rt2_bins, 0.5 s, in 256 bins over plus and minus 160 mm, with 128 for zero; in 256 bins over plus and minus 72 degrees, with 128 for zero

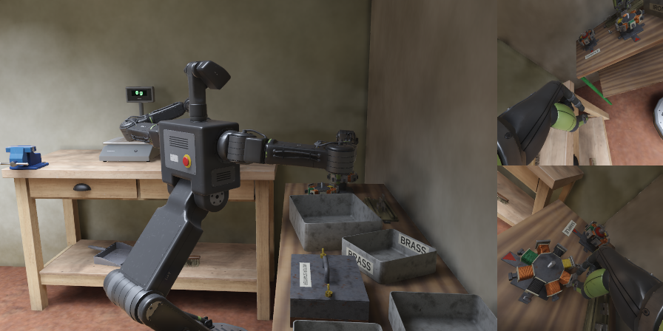R 521 -252 113, 1 1 -100, 75 66 2, 3, tips 15 35 124, 15 62 126, 7 44 74, -10 40 66, -21 40 59. L 333 311 222, 1 -1 -100, -87 50 -1, 0, tips 15 -36 124, 16 -58 125, 6 -43 75, -10 -40 66, -21 -39 59. Base. Camera -909 -1302 562, 65 73 -21, 74 -67 -2

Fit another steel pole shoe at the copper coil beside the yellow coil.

0 127 127 121 128 128 128 255 130 142 123 131 113 122 128 129 124 128 128 125 128 128 126 127 128 128 128 128 128 255 128 128 128 128 128 128 128 128 128 128 128 128 128 128 128 128 128 128
